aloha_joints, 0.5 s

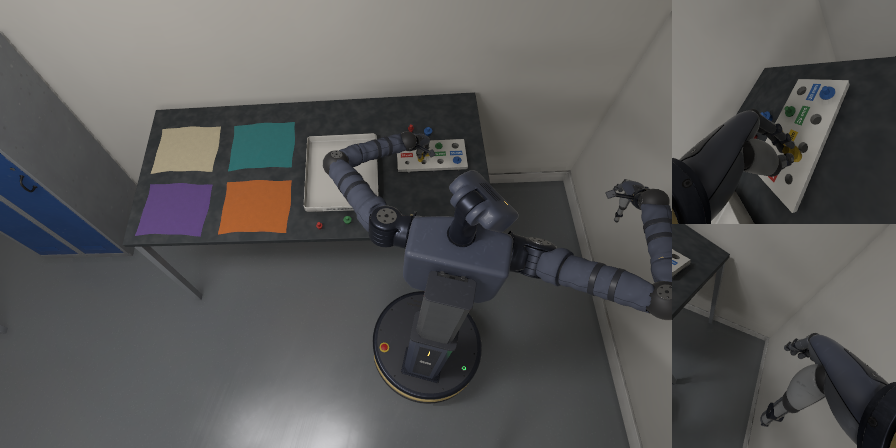R joints 43 124 -44 121 109 -45 7, 374 -483 335, 0 0 -100, 100 0 0, 96, tips 15 -12 123, 21 106 124, 4 106 125, -13 107 122, -28 104 102. L joints 78 49 -96 96 57 -45 41, 599 194 104, -1 0 -100, -94 35 1, 4, tips 14 -38 125, 25 -56 126, 7 -58 125, -10 -43 56, -22 -42 51. Torso joints 780. Base. Camera -574 76 1734, 42 21 -88, 27 -96 -9
[1.363, 0.848, -1.683, 1.679, 0.989, -0.789, 0.715, 0.05, 0.014, -0.038, 0.125, 0.025, -0.056, 0.126, 0.007, -0.058, 0.125, -0.010, -0.043, 0.056, -0.022, -0.042, 0.051, 0.755, 2.171, -0.769, 2.104, 1.909, -0.783, 0.115, 1.00, 0.015, -0.012, 0.123, 0.021, 0.106, 0.124, 0.004, 0.106, 0.125, -0.013, 0.107, 0.122, -0.028, 0.104, 0.102, 0.780, 0.000, 0.000, 0.000]

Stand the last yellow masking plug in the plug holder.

[1.323, 0.773, -1.680, 1.574, 0.966, -0.747, 0.703, 0.00, 0.018, -0.053, 0.120, 0.022, -0.046, 0.122, 0.006, -0.052, 0.123, -0.011, -0.042, 0.056, -0.021, -0.041, 0.052, 0.756, 2.171, -0.770, 2.104, 1.910, -0.783, 0.114, 1.00, 0.015, -0.012, 0.123, 0.021, 0.106, 0.124, 0.004, 0.106, 0.125, -0.013, 0.107, 0.122, -0.028, 0.104, 0.102, 0.780, 0.000, 0.000, 0.000]
